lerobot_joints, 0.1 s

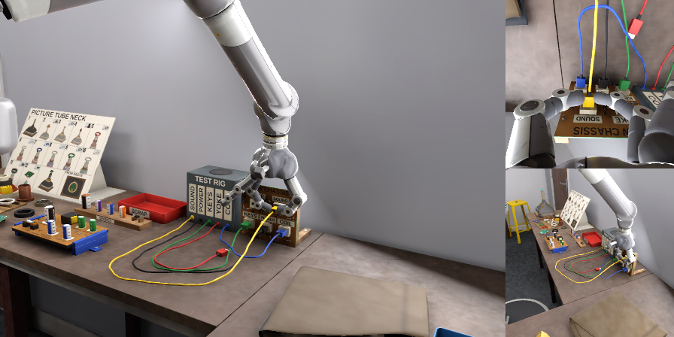R joints 20 65 12 74 -21 43 -122, 731 -133 97, 11 5 -99, -23 97 3, 13, tips 0 -20 157, 30 126 155, 0 16 159, -30 129 153. Torso joints 877. Base. Camera -124 -789 465, 74 63 -23, 66 -75 3
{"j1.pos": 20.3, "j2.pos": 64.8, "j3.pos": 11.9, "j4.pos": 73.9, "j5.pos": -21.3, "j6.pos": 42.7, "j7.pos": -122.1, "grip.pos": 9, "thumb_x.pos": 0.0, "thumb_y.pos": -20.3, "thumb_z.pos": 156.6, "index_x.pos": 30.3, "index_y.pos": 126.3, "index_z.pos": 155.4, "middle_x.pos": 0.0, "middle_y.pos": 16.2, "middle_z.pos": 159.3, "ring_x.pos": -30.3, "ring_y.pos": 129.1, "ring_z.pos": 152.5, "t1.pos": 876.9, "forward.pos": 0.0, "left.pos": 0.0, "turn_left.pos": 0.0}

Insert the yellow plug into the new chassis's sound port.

{"j1.pos": 20.1, "j2.pos": 64.5, "j3.pos": 11.9, "j4.pos": 74.3, "j5.pos": -21.3, "j6.pos": 42.5, "j7.pos": -121.7, "grip.pos": 0, "thumb_x.pos": 0.0, "thumb_y.pos": -21.3, "thumb_z.pos": 156.6, "index_x.pos": 30.3, "index_y.pos": 126.5, "index_z.pos": 155.2, "middle_x.pos": 0.0, "middle_y.pos": 16.2, "middle_z.pos": 160.3, "ring_x.pos": -30.3, "ring_y.pos": 130.1, "ring_z.pos": 152.5, "t1.pos": 876.8, "forward.pos": 0.0, "left.pos": 0.0, "turn_left.pos": 0.0}
